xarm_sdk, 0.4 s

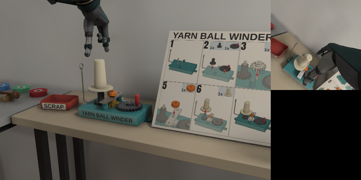R 629 -95 955, 0 0 -100, 98 -19 0, 67, tips 15 -9 124, 16 101 125, 6 44 75. Base. Camera -150 -388 1062, 94 22 -27, 22 -97 -2
arm.set_servo_cartesian([628.5, -94.8, 954.8, -179.7, -0.1, 78.9])
arm.set_gripper_position(590)
arm.move_thumb(15.2, -9.4, 123.7)
arm.move_index(15.6, 100.5, 125.1)
arm.move_middle(5.9, 43.9, 74.7)
base.move(0.0, 0.0, 0.0)

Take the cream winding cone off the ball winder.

arm.set_servo_cartesian([658.1, -85.7, 956.5, -180.0, -0.3, 80.1])
arm.set_gripper_position(388)
arm.move_thumb(15.3, 6.8, 124.7)
arm.move_index(15.6, 86.3, 125.2)
arm.move_middle(6.3, 43.6, 75.1)
